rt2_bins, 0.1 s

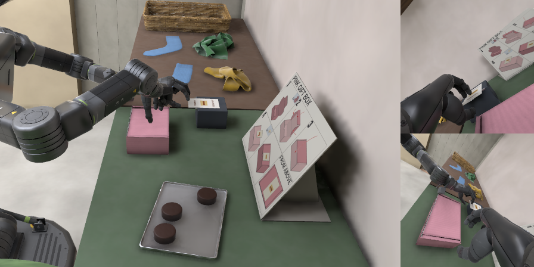R 569 -98 162, 7 16 -99, 41 90 17, 51, tips 15 14 124, 24 80 125, 6 80 125, -10 40 66, -21 39 59. L 683 140 84, 74 -6 -67, -67 5 -74, 30, tips 15 -24 124, 24 -69 125, 6 -69 125, -10 -40 66, -21 -39 60. Base. Camera 516 -1250 760, 15 85 -50, 99 -14 6

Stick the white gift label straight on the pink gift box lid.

0 128 128 128 128 128 128 119 128 128 128 128 128 128 128 128 128 128 128 128 128 128 128 128 128 128 128 128 128 176 128 128 128 128 128 128 128 128 128 128 128 128 128 128 128 128 128 128
